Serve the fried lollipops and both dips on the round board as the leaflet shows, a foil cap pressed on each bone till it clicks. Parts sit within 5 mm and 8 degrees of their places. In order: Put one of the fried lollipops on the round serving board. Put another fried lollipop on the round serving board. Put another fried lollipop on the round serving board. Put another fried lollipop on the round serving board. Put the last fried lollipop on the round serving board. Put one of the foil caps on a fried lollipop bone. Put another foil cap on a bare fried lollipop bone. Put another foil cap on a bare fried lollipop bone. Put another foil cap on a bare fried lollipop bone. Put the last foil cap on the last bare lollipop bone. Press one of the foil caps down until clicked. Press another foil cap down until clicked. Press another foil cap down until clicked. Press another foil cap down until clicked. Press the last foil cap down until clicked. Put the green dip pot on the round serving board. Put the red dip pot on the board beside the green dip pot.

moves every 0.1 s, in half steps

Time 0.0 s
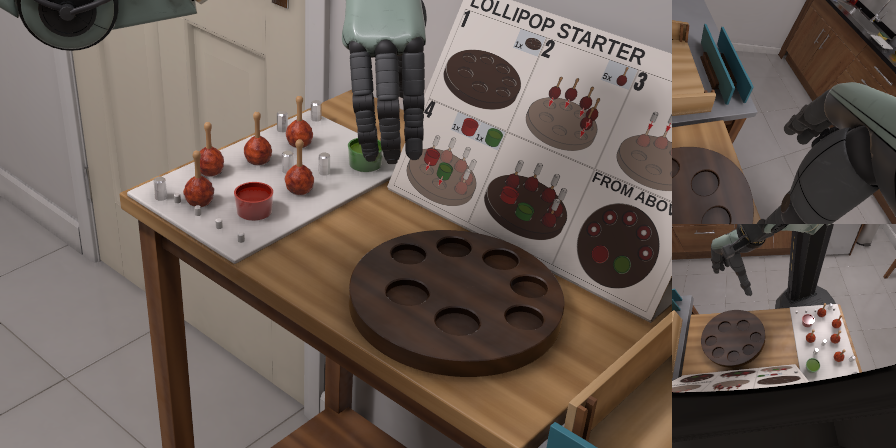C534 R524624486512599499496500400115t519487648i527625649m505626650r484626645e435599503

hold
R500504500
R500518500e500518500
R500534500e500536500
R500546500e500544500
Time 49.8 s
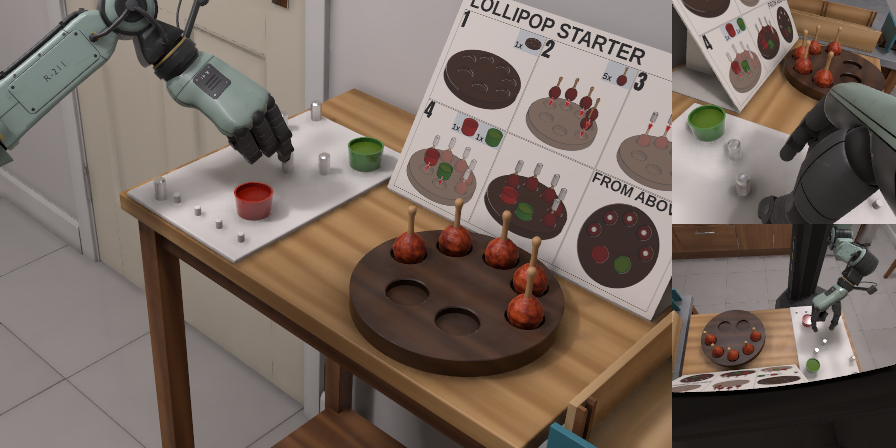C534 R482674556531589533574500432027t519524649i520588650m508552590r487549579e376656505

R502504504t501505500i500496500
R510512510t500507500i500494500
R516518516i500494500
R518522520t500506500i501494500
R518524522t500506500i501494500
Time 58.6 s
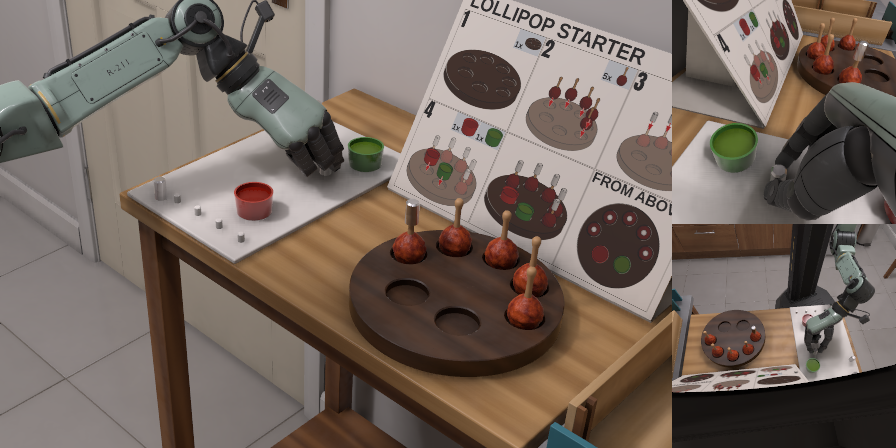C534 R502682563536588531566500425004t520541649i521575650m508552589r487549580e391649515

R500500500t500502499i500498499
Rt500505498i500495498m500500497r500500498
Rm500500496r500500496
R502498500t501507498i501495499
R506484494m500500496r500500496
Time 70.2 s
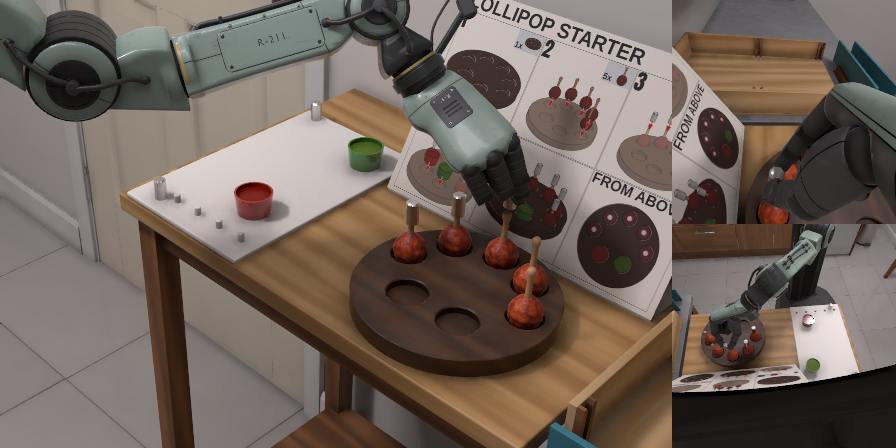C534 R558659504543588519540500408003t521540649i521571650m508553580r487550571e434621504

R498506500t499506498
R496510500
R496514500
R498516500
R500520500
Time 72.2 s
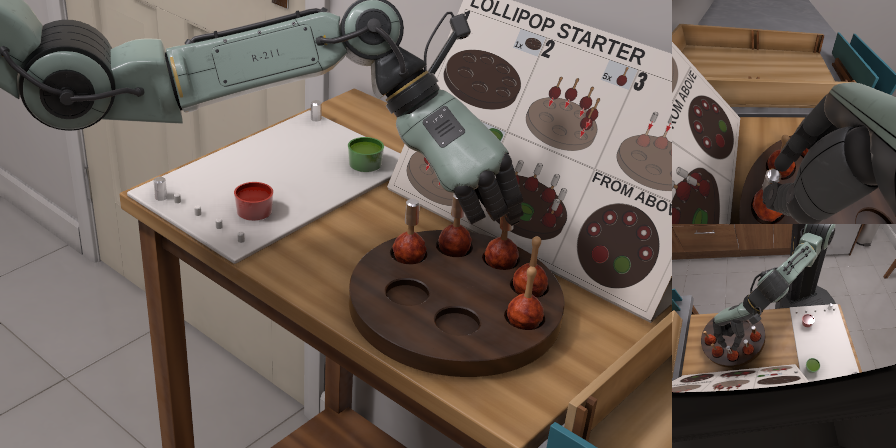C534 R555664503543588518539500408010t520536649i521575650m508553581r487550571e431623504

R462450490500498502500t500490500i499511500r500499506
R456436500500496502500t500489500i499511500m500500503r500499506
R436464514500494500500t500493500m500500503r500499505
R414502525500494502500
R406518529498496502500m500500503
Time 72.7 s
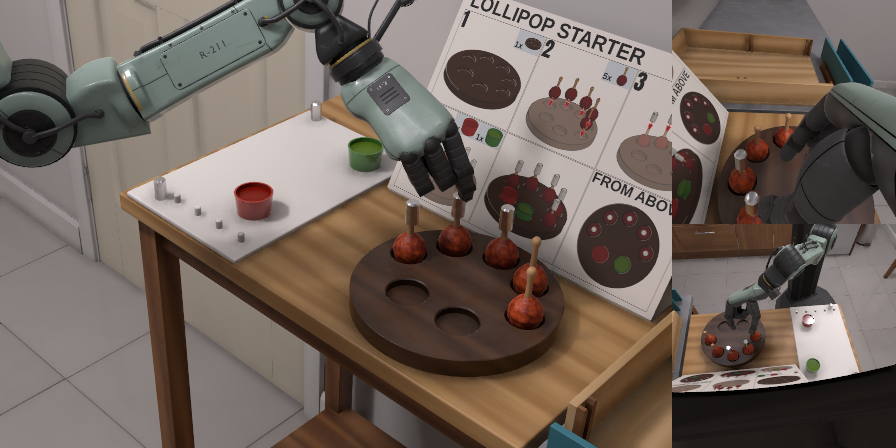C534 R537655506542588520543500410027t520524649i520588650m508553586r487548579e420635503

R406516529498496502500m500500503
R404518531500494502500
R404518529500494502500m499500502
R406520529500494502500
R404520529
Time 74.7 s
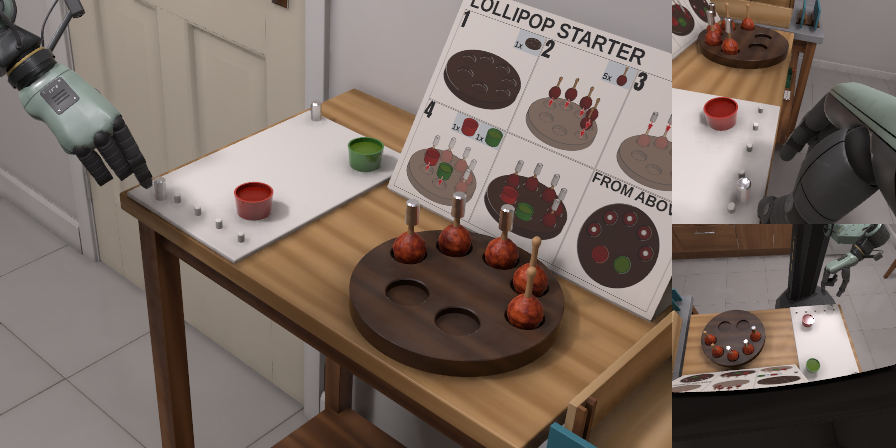C534 R438673538537590525557499418028t520524649i520589650m508553590r487548579e351659483

R492502504
hold
hold
R508510506t500504500i500495500
R516520514500498500500t500506500i500494500
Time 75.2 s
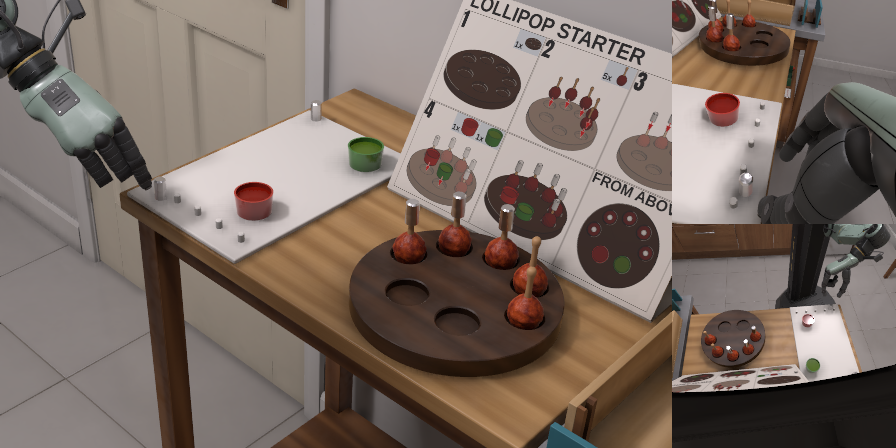C534 R439675539536590525557500418025t520526649i520586650m508553590r487548579e351659484

R522526518i500494500
R522526516t500505500i501493500
R520522514t500505500i501493500
R516518512t500505500i501493500
R512512508t499505500i500493500
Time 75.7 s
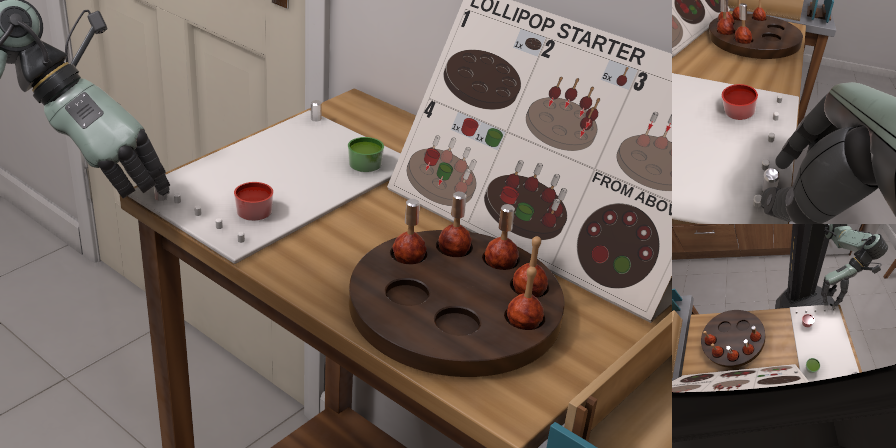C534 R444681543536590525558500418012t520534649i521576651m508553590r487548579e353659487

R508508506t499505500i500494500
R506506506t500505500i501493500
R504504504t500505500i501493500
R502502502t500506500
R502504502t501504498i500496498m500500499
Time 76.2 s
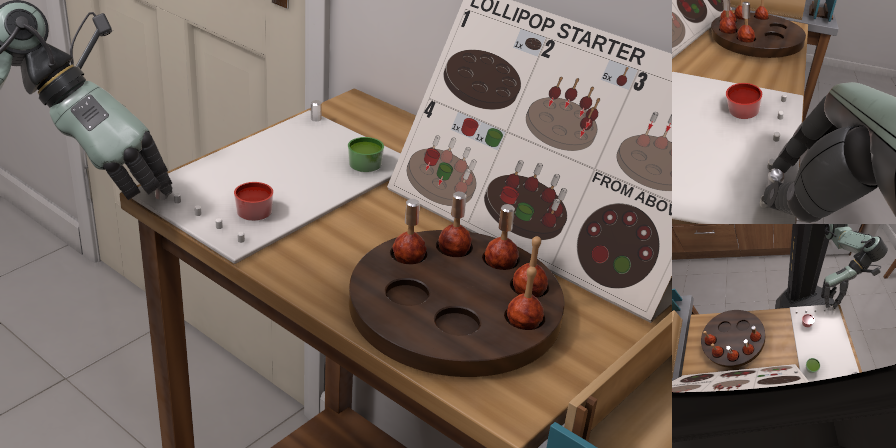C534 R446682544536590526558500418004t518538650i522570651m508553590r487548579e354659488

Rt502506498i501494497m500500496r500500497
Rr500500496
Rm500500496
Ri500496499m500500496r500500497
R502500500m500500496r500500497
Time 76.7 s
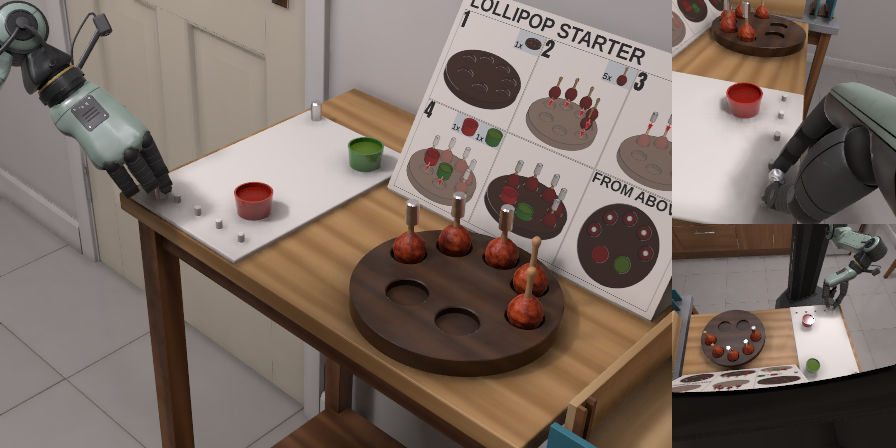C534 R446682544536590526558500419004t519538649i521569650m508553584r487549575e354659488

R506482498
R516462494500502500500m500500497r500501498
R544456480
R572462468500504500500
R588468463500506500500r500501499
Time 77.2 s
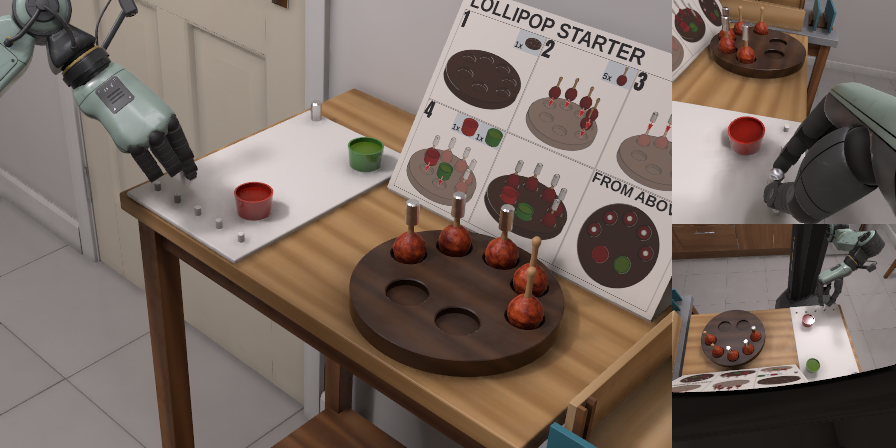C534 R458673539536590525556501417004t519538649i521570650m508553580r487550572e359659493

R594474459500506500500
R596476459
R594476459498504498500
R594474459498506498500
R594474459498506498500
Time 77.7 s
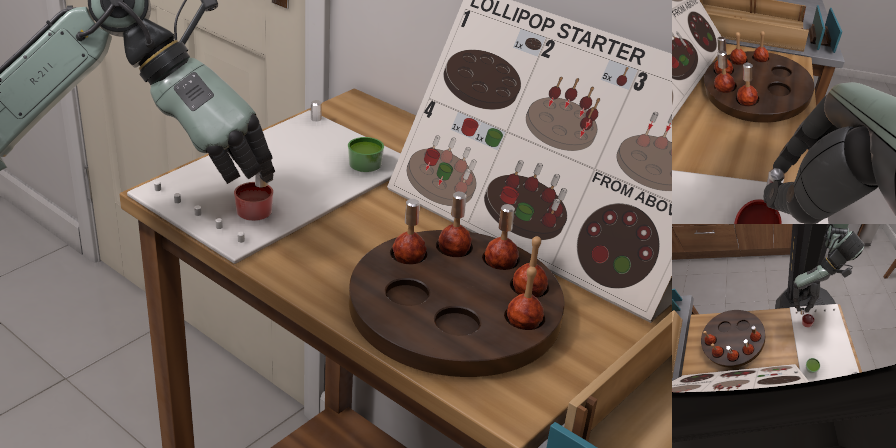C534 R484666527536590524553501415004t519538649i521570650m508553580r487550571e375657501

R594476459500506498500
R596476459500506498500
R594476459498506498500
R594474459498506498500
R594474461
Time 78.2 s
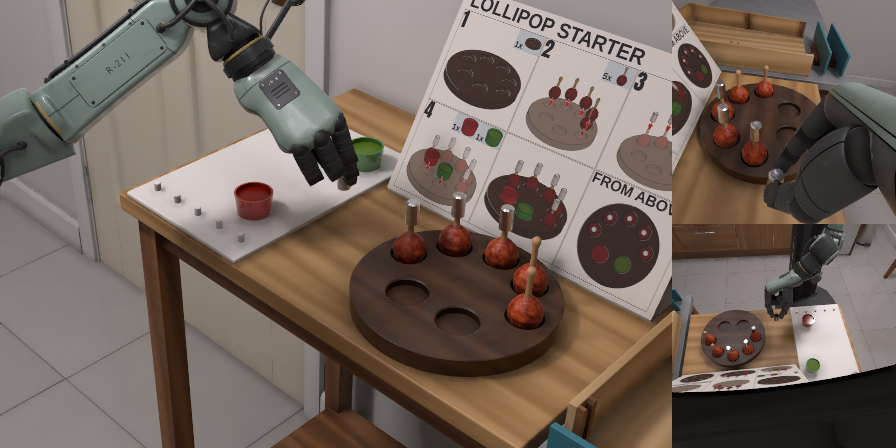C534 R511659515538590521549500413004t519538649i521570650m508553580r487550571e396650503

R594476461500504498500
R594476459500506498500
R594474459500506498500
R594474459500506498500
R594476459500506498500
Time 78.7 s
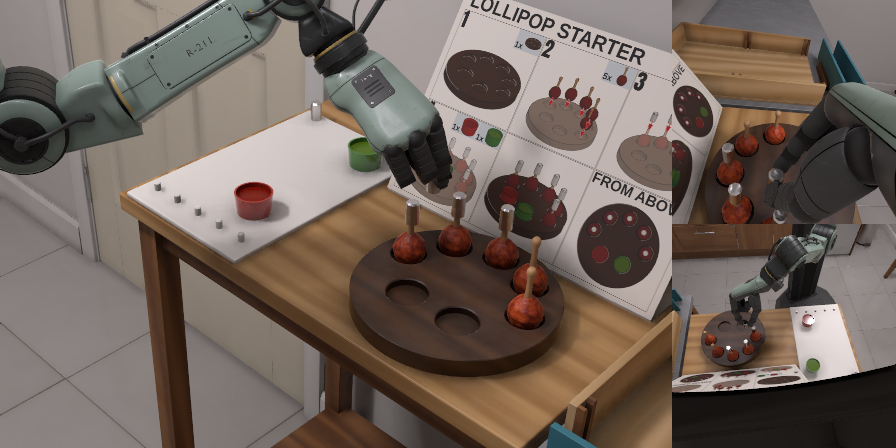C534 R537652503539590520544501410004t519538649i521570650m508553580r487550571e418637502

R594480461
R592486463500504498500
R580504464500506498500
R568522470
R556530476498504498500
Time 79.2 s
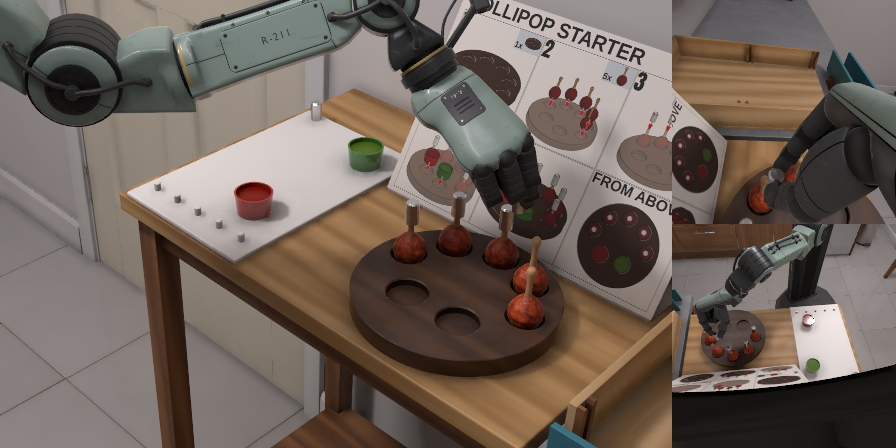C534 R560653493539590518541501409004t520538649i521570650m508553580r487550571e435619499

R544534482
R530532488500504498500
R512518496
hold
R498502502
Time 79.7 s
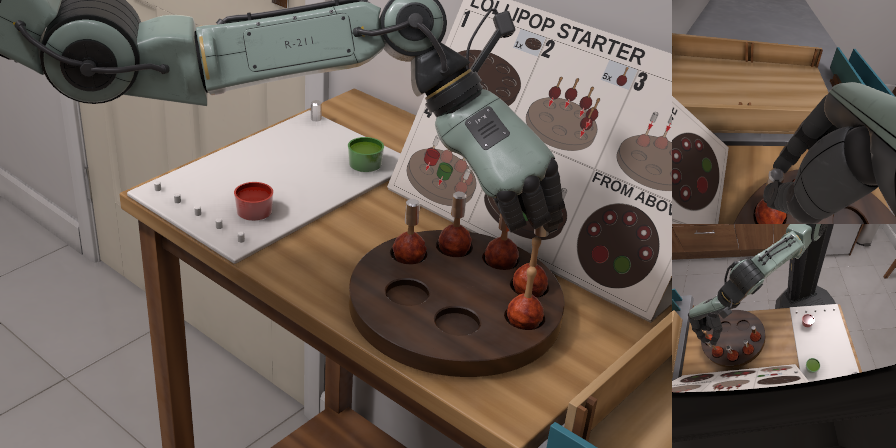C534 R565658490540590517539500408004t520538649i521570650m508553580r487550571e441612498

hold
hold
R498506500
R496510500
R496514502
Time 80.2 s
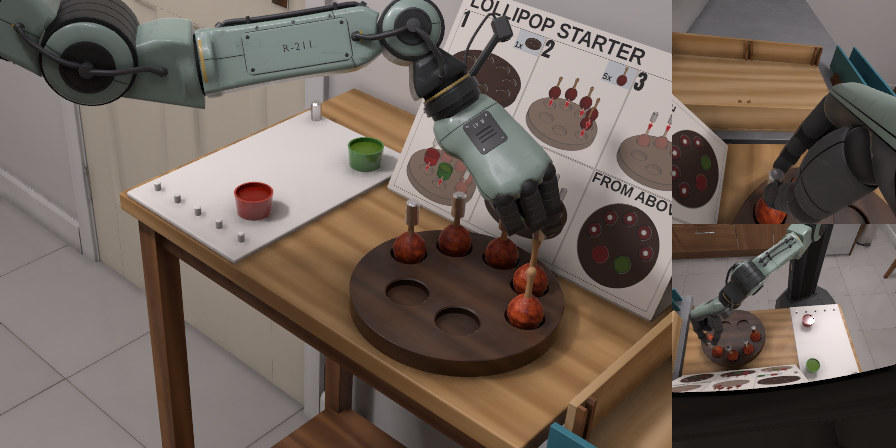C534 R565660490540590517539500408004t520538649i521570650m508553580r487550571e440613498

R498516502
R498518500
R500518500
R500516500
R500510500
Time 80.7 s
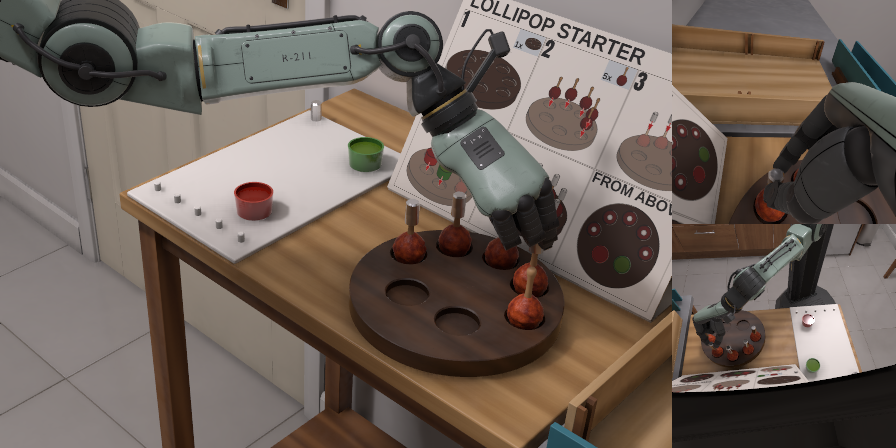C534 R564665490540590517539500408004t520538649i521570650m508553580r487550571e440613498

hold
R500500500
hold
hold
R500502500t500503499i501497499
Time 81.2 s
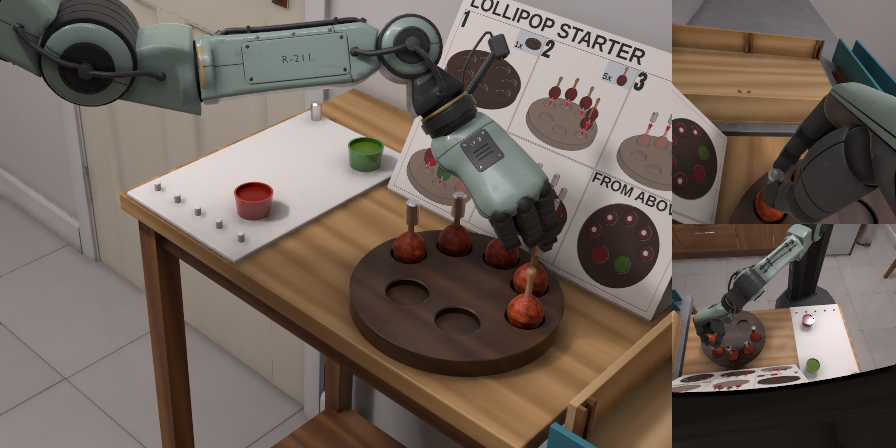C534 R564665490540590517539500408004t520538649i521570650m508553580r487550571e440613498

Rt501500500i500499500
R500502500t500499500i500501500
hold
Rt500499500i500501500
R496496500t500499500i500502500
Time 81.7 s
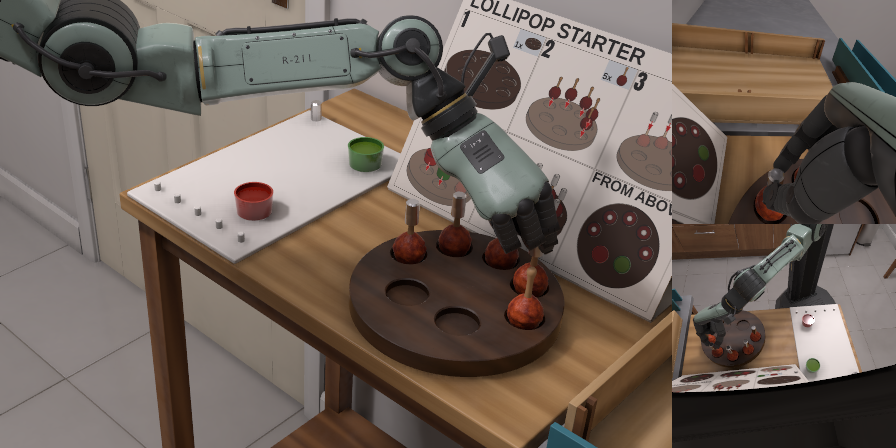C534 R564666490540590517539500408006t520537649i521571651m508553580r487550571e440613498

R484484494t500495500i499506500m500500501
R472468492500498500500t500492500i498510500m500500503r500499504
R462452508500496500500t500490500i498512500r500499506
R460444528500492500500t500490500i499512500m500500503r500499506
R456462552500490500500m500500503r500499504
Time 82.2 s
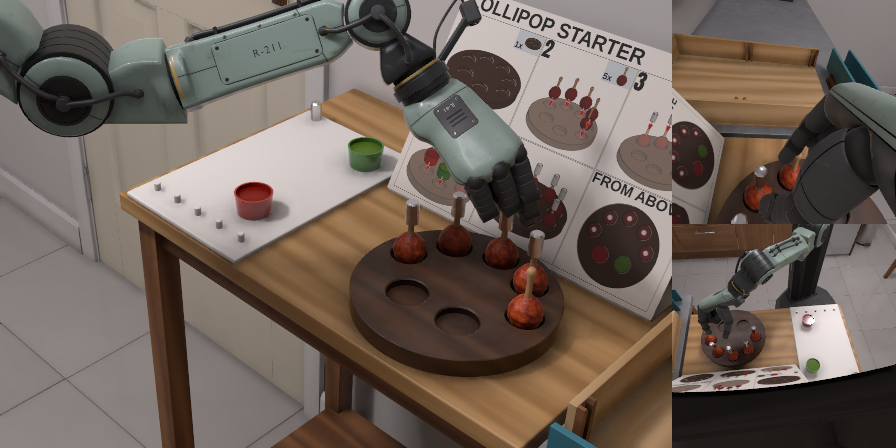C534 R555654494540590519543500410025t519525649i520586651m508553584r487549577e433622498

R450492574500488500500t500497500
R445512588500488500500m500500503r500500502
R445516588502488500500t500501500m500500503
R445518588502488500500
R445520588500488502500m500500502
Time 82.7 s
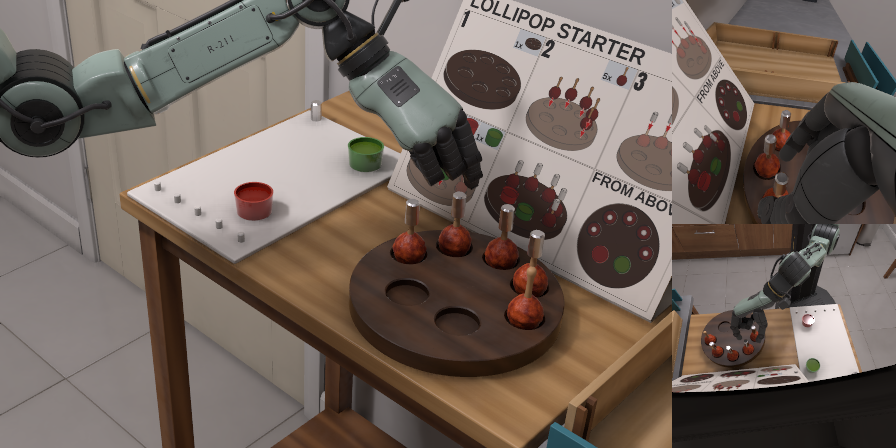C534 R541658517538589523553500415028t519524649i520588651m508553588r487549580e421633506

R445520588500486502500m500500502
R445518586502486500500
R445518586502488500500
R445518586502488500500
R445518586502488500500
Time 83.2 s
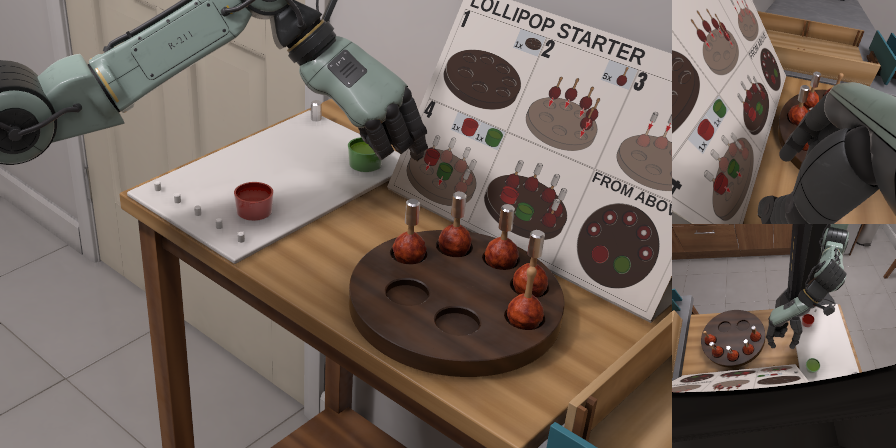C534 R525663542535589529562500422027t519524649i520588651m508553589r487549580e410640513

R445520586500488500500
R447518586500488500500
R445518584502488500500
R445516584502488500500
R447518586502486500500
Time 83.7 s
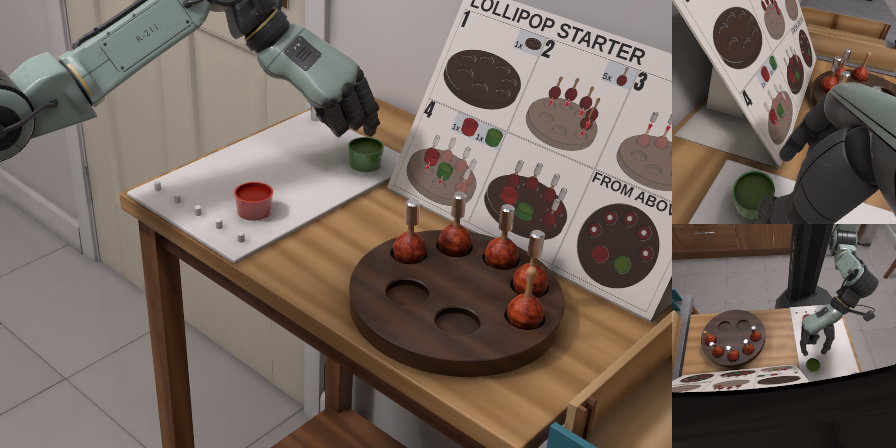C534 R511667566533589533571500429027t519524649i520588651m508553589r487549580e400644519

R445520586500486500500
R445518586500488500500
R447516584502488500500
R449516582502488500500
R456514568502490500500
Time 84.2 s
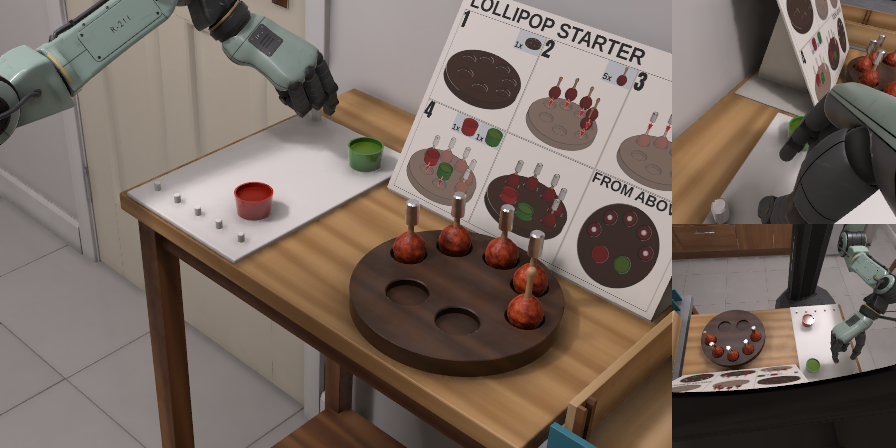C534 R496673590529588537578500438027t519524649i520588651m508553589r487549580e394644526

R466510552500492500500
R482506530
R494502510
hold
R500500498
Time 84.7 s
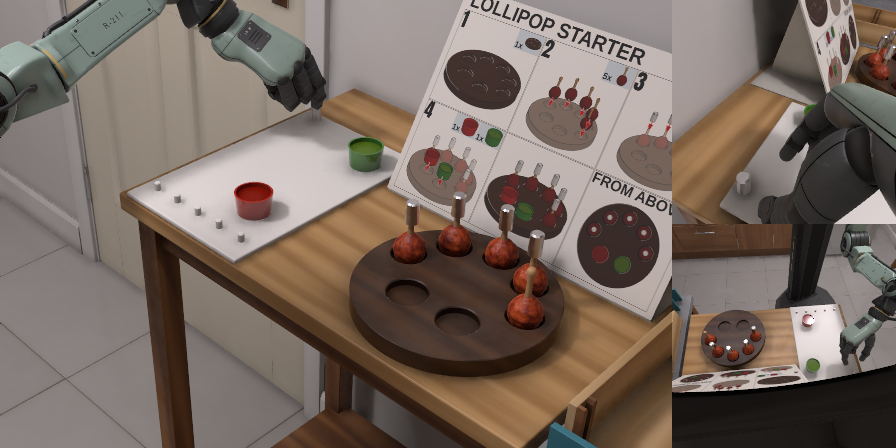C534 R492674596528588537580500440027t519524649i520588651m508553589r487549580e392644528

hold
hold
R506508510t500503500i500496500
R514518518t500506500i500493500
R516524522i500493500
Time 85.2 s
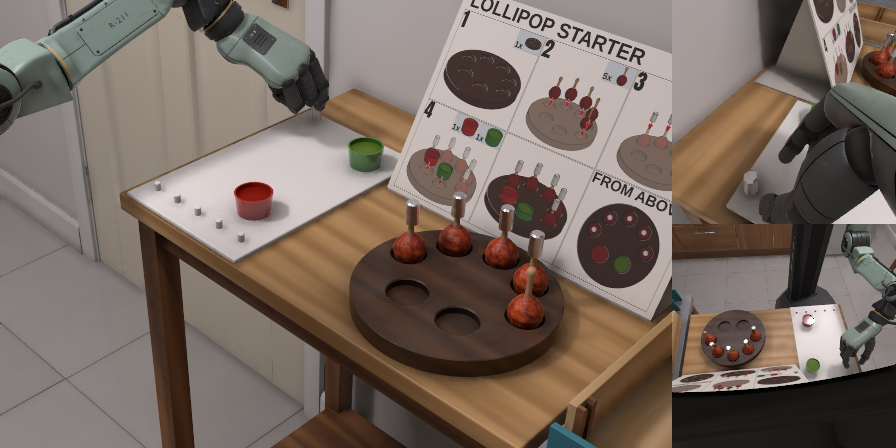C534 R495677598528588537580500440021t519528649i520584651m508553589r487549580e393643530

R518524524502500500500t500505500i501492500
R514520520t500504500i501493500
R512516516t500504500i501493500
R508510512t500505500i501493500
R506508508t500505500i501493500
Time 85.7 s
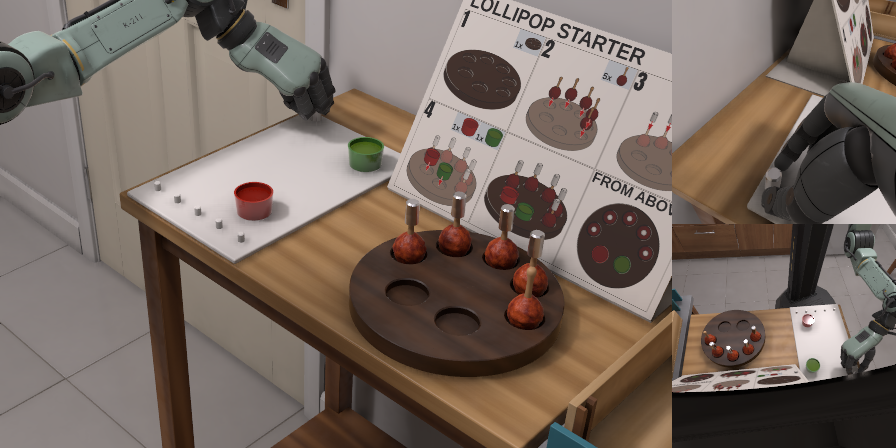C534 R498681603528588538580500440009t520535649i521573651m508553590r487549580e397639534

R504506506t500505500i501493500
R504504506t500505500i501493500
Rt500501499i500497499
Rt500505498i500494497m500500498r500500498
R500504500m500499496r500500496
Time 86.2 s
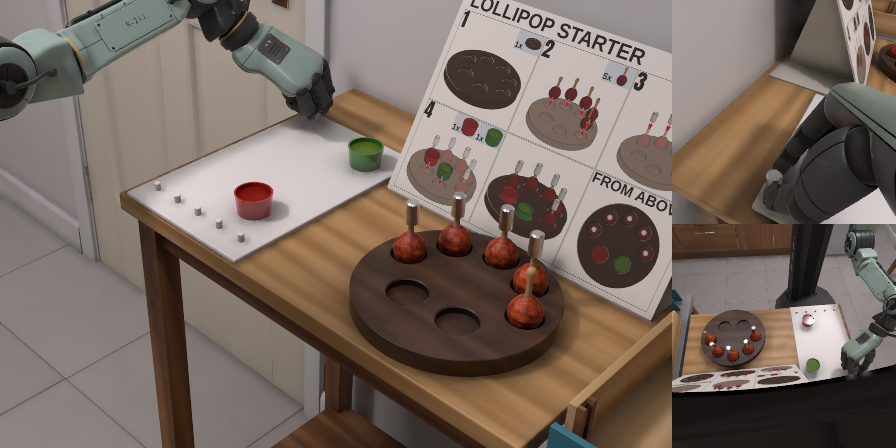C534 R499682604528588538580500440004t520537648i522568650m508553589r487549579e397638535

R500502500t501507499i501494499
Rm500500496r500500496
Ri501494499m500500496r500500497
R500498500t500506499r500500497
R502480496m500500497r500501497
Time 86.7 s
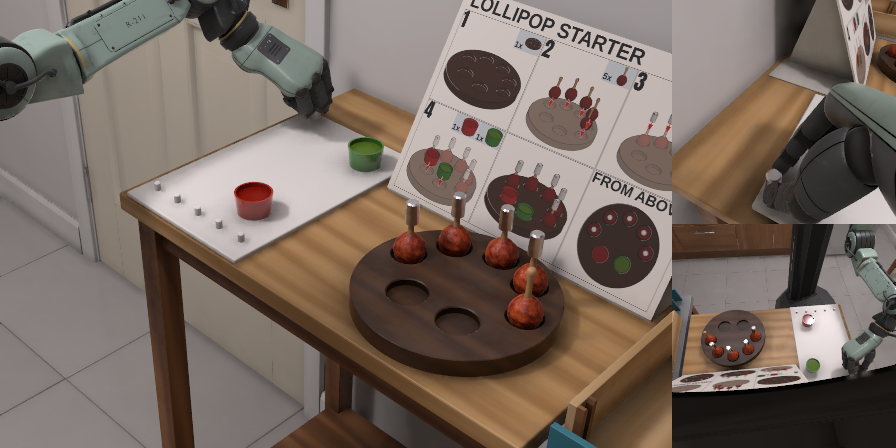C534 R499682604528588538580500440004t519538649i522568651m508552583r487549573e397638535

R508460486500502500500i501494498
R522456456500506500500m500501498
R536464428500510500500
R545472412500512500500
R547476410500512500500
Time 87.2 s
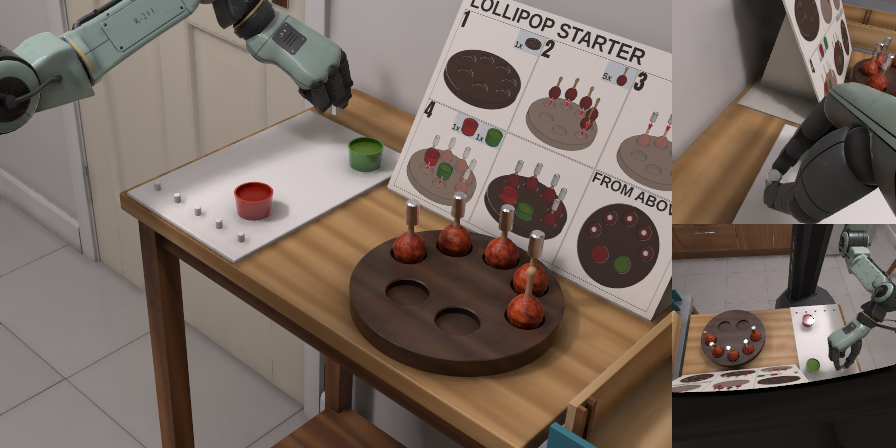C534 R507671587531588536575500434004t519538649i522568651m508553580r487550572e400640529

R545478408498514500500
R545478408498514500500
R547478408500512500500
R547478408500512500500
R547478408500514500500
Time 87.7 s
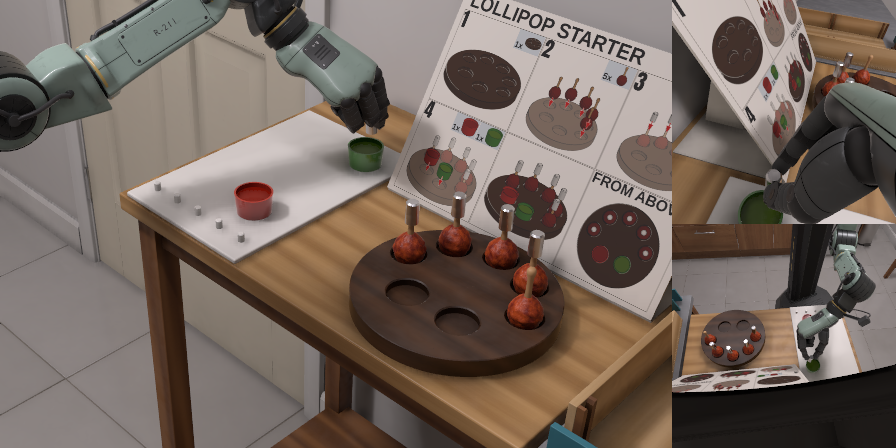C534 R520665561535588532566501425004t519538649i522568651m508553580r487550572e405640521

R547478408498514500500
R545478410498512500500
R545478410500512500500
R547478408500514500500
R547478408498514498500
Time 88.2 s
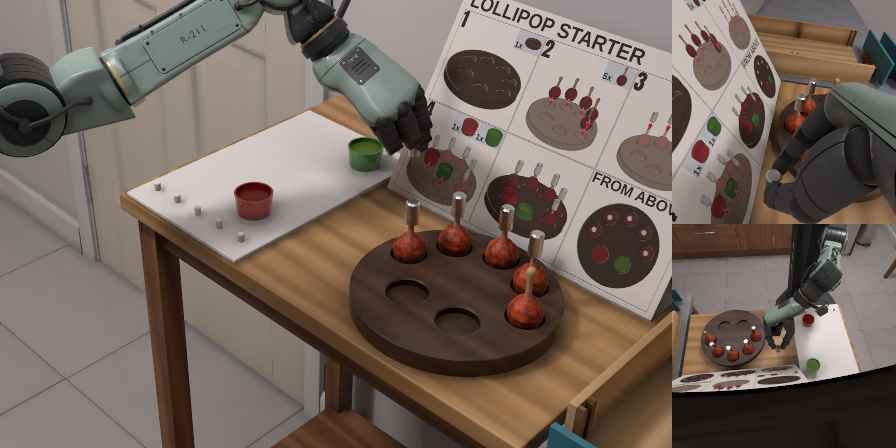C534 R533659534538588527557501418004t519538649i522568651m508553580r487550572e413638513

R545478408498514498500t502506498
R545476408500512500500
R545478408500512500500
R547478408498514500500
R545478410498514500500
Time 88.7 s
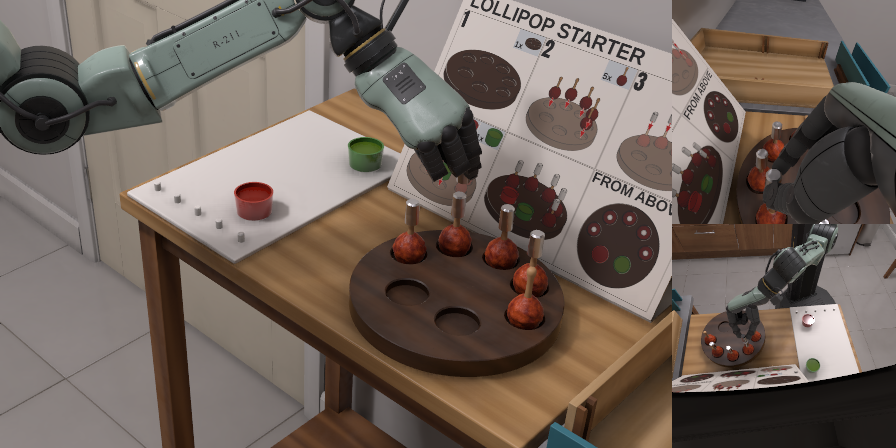C534 R545653508541589522546500411004t520538649i522568651m508553580r487550572e423632505

R545478410500514498500
R547480408500514498500
R547488408500512500500
R543510412500514500500
R538532422498514498500
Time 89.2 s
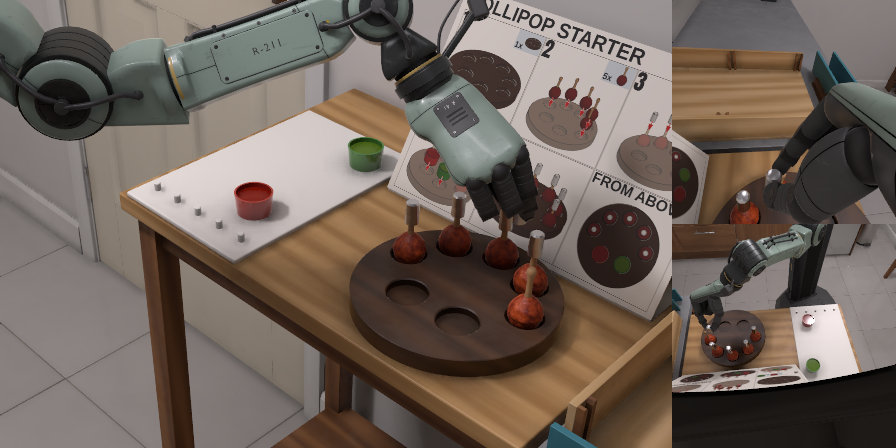C534 R558652483543589517534501406004t520538649i522568651m508553580r487550572e434622495

R528540442498510498500
R516536464500508498500
R506522484
hold
R500500502498500500500
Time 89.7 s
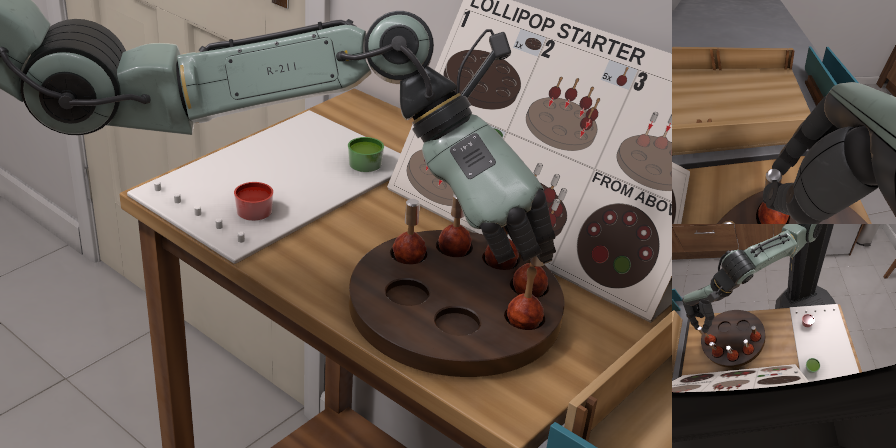C534 R561659475545588515530500405004t520538649i522568651m508553580r487550572e437618492

hold
hold
R496504498
R492510496
R494514498
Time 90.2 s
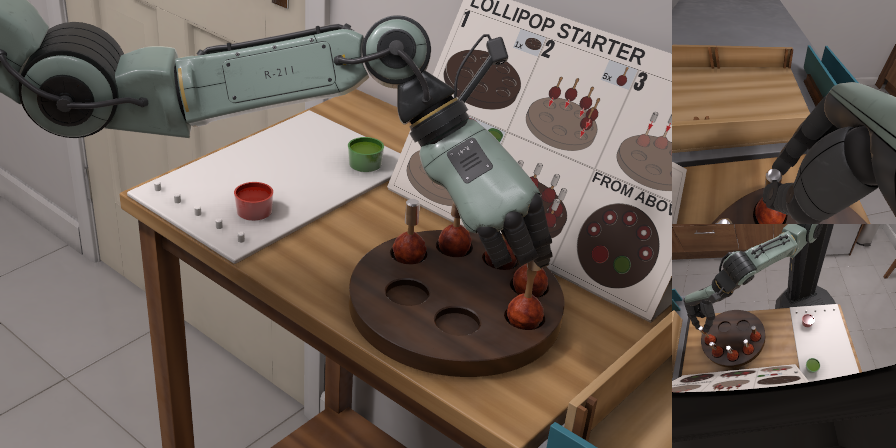C534 R560660475545588514530500405004t520538649i522568651m508553580r487550572e436619492

R498516500
R500520500
R500520500
R500516500
R498510500
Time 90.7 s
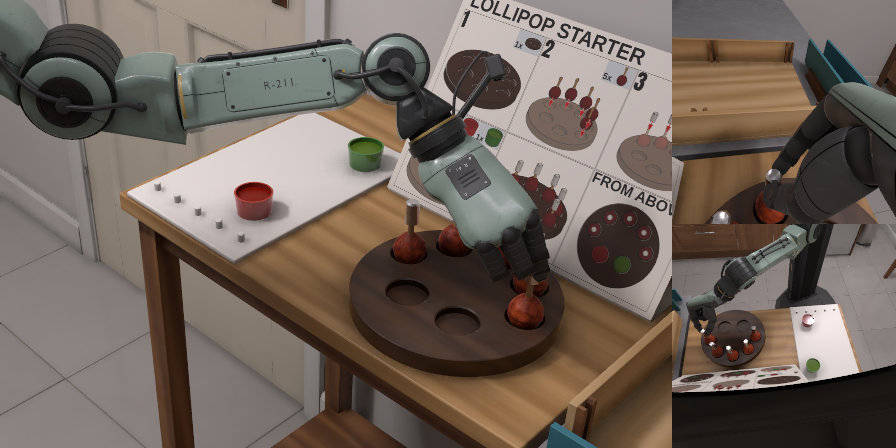C534 R560665475545588514530500405004t520538649i522568651m508553580r487550572e436620492

R498506500
hold
hold
hold
Rt500503499i500497499
R500502500t501500500i500499500
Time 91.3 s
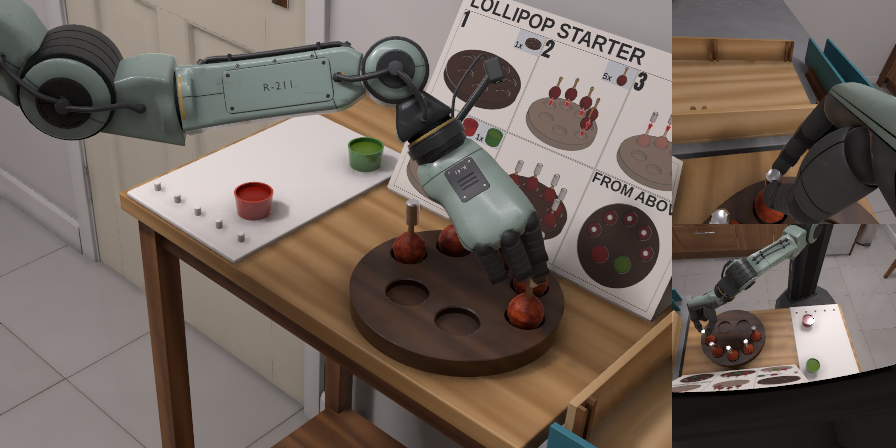C534 R560665475545588514530500405004t520538648i522568651m508553580r487550572e436620492

Rt500499500i500501500
hold
Rt500499500i500501500
R498496502t500499500i500501500
R494482502t500495500i499506500m500500501
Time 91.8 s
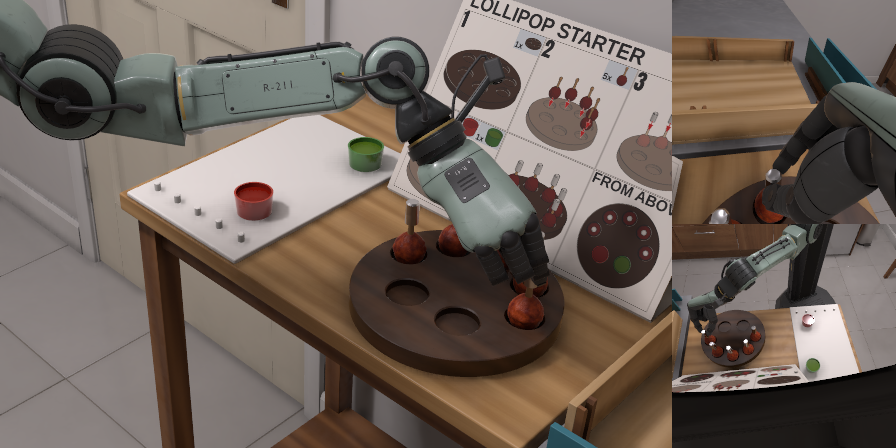C534 R560665475545588514530500405007t520536649i522570651m508553580r487550572e436620492

R486468502t500492500i499511499m500500503r500499504
R480468504500502500500t500494500m500501504r500499506
R480474504t500498500i499506499m500501504r500499506
R504484502t499501500m500500503r500500504
R528492500t500503500m500500503
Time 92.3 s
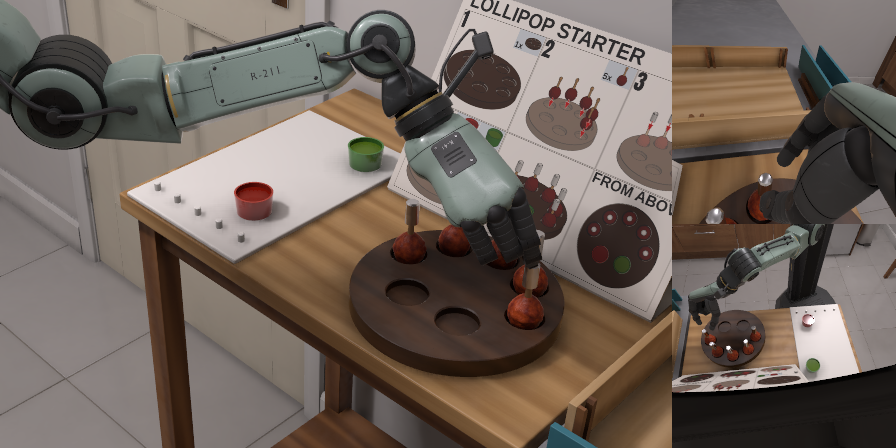C534 R557658476545588514529500404019t520529649i520580650m508554585r487549578e434622492

R524496500500502500500t500503500r500500502
Ri500499500m500500502
hold
Rm500499502
hold
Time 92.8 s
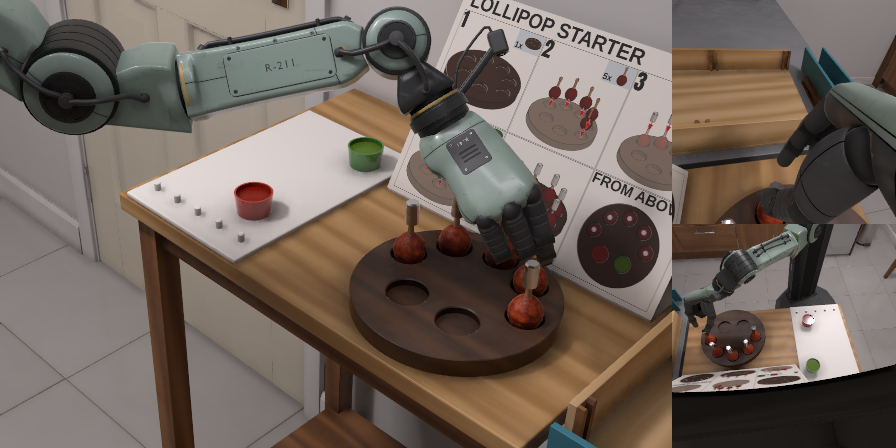C534 R560658476545588513528500404015t520532649i520580650m508553588r487549580e437619493

hold
R502502498
hold
R500498500
hold
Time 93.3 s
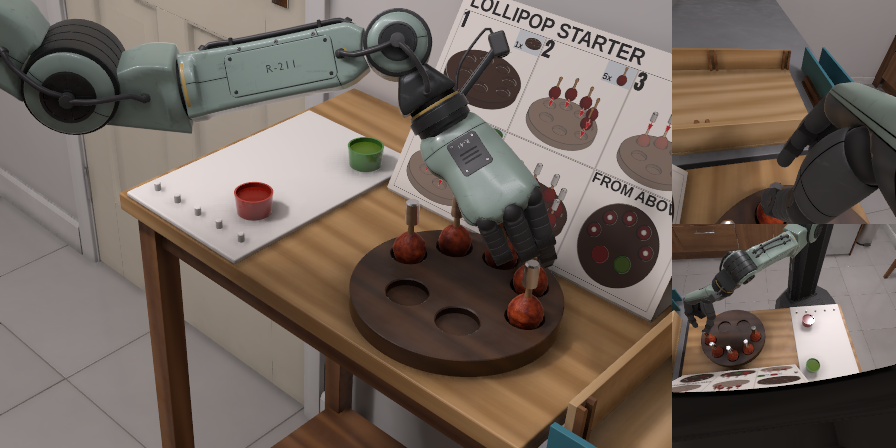C534 R560658476545588513528500404015t520532649i520580650m508553589r487549580e437618492

hold
hold
R500500500t500503500i500498500
Rt500505500i500497500
Ri500496500
Rt499504500i500496500
